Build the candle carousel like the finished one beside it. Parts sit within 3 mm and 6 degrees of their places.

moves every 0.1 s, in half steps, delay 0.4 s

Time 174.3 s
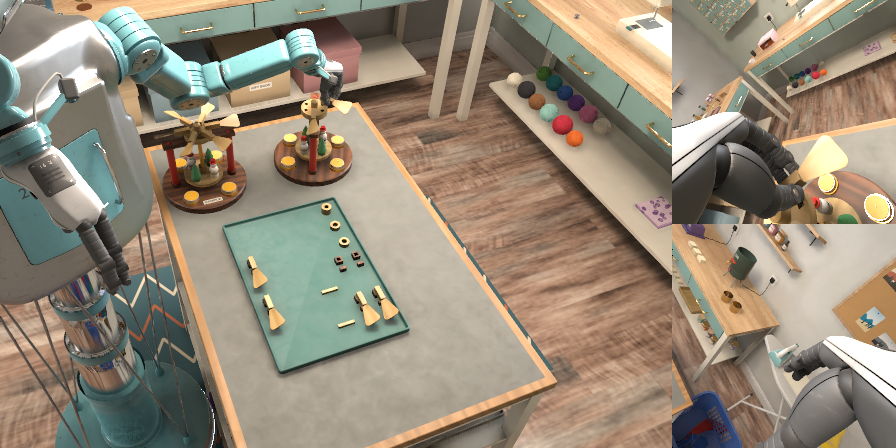C547 R435651374500600500570500429096t515488623i521606624m504606625e364635353 L509749588503600504449505414008t515465624i524442626m506442625e425720556

L500514502
hold
L500500500
hold
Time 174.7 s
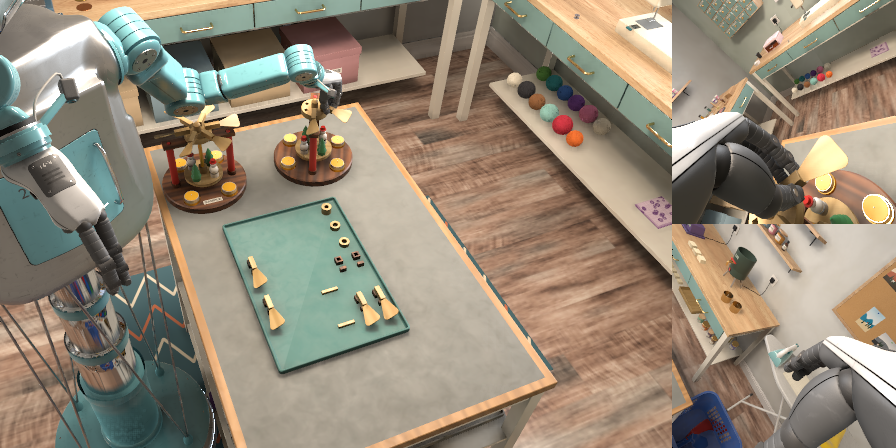C547 R435651374500600500570500429096t515488623i521606624m504606625e364635353 L509754588503600505450506414008t515465624i524442626m506442625e424722554

hold
L496500496500514500500
L494500490500530502500
L490500488500538502500
L490498490500538502500
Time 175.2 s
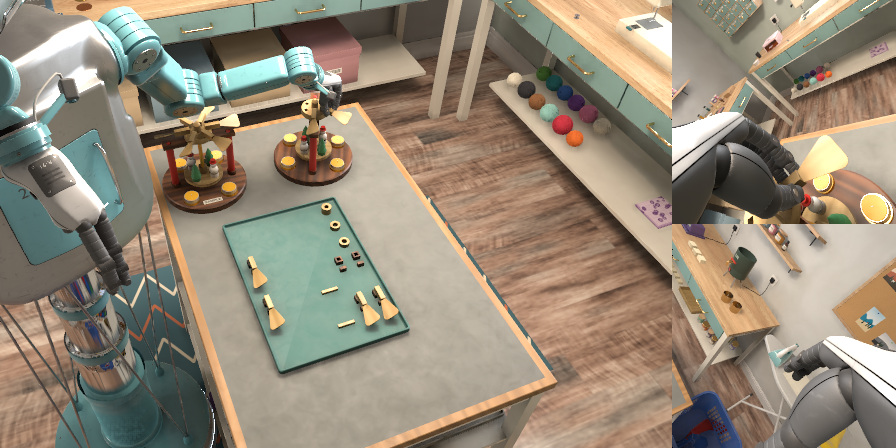C547 R435651374500600500570500429096t515488623i521606624m504606625e364635353 L509755588504600505450506414008t515465624i524442626m506442625e424722554

L488500490500536502500
L488500490500536502500
L488500492500536502500e468476526
L488500494500538502500
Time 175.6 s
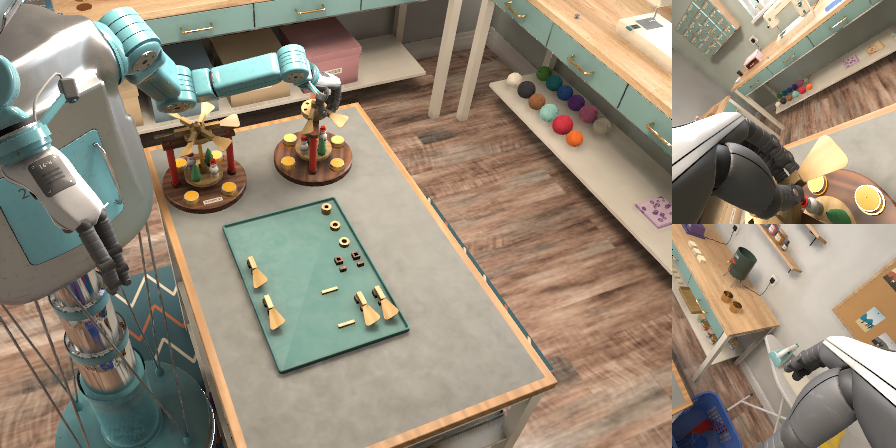C547 R435651374500600500570500429096t515488623i521606624m504606625e364635353 L507755586503600505428506430008t515465624i524442626m506442625e417720557

L488500494500538502500
L488500494500536502500
L486500494500536502500
L486500496500538502500
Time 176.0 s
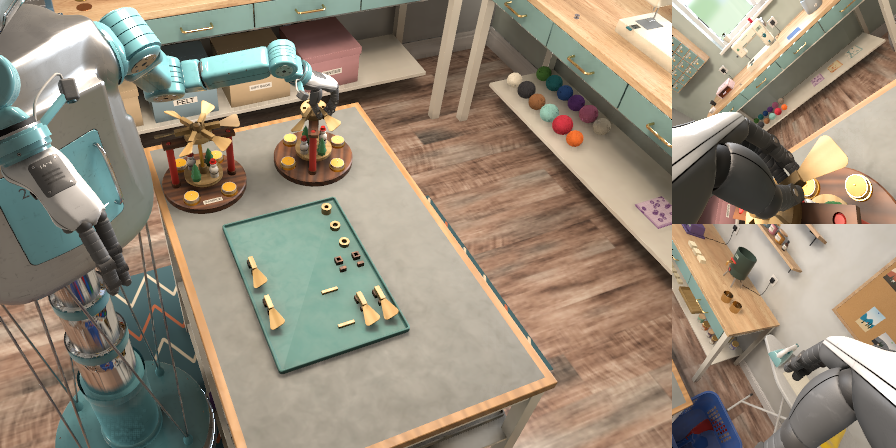C547 R435651374500600500570500429096t515488623i521606624m504606625e364635353 L505755584503600504414505449008t515465624i524442626m506442625e411716562

L486500498502538502500
L486500498502536500500
L486500498500536500500e488482512
L486500500500534502500e494494504
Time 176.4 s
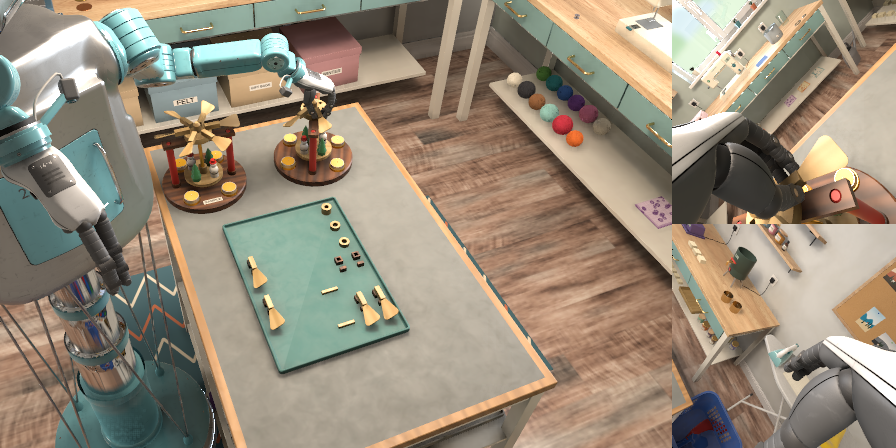C547 R435651374500600500570500429096t515488623i521606624m504606625e364635353 L503755583503600504404504474008t515465624i524442626m506442625e406710567

L492498500502522502500e498502500
hold
L500500500500502500500
hold
